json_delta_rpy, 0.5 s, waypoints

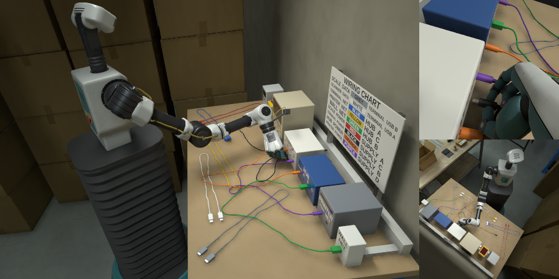R 572 -420 870, 33 -19 -93, -61 -79 -5, 2, tips 17 34 106, 18 56 109, 7 45 62, -10 43 55, -22 42 51. Base. Camera -220 -1140 1658, 43 73 -53, 82 -56 -10

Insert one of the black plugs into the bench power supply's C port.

{"arm": {"position": {"x": 8.3, "y": -5.3, "z": 1.5}, "rotation": {"roll": -0.1, "pitch": -0.2, "yaw": 0.2}, "grip": 0.00, "thumb": {"thumb_x": 1.1, "thumb_y": 6.1, "thumb_z": -3.0}, "index": {"index_x": 0.8, "index_y": -6.6, "index_z": -3.7}, "middle": {"middle_x": 0.0, "middle_y": 0.0, "middle_z": -0.1}, "ring": {"ring_x": -0.2, "ring_y": -0.6, "ring_z": 0.5}, "little": {"little_x": 0.6, "little_y": -0.7, "little_z": -0.3}}}
